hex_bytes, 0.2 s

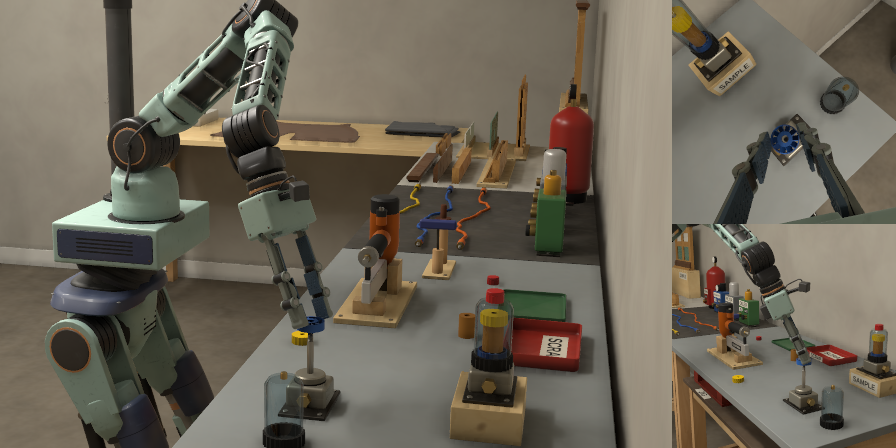R -34 484 1481, 32 91 -27, -65 0 -76, 41. Camera 636, 0 23 97, 100 -1 0

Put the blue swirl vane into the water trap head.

7B98088AF800800800BCB
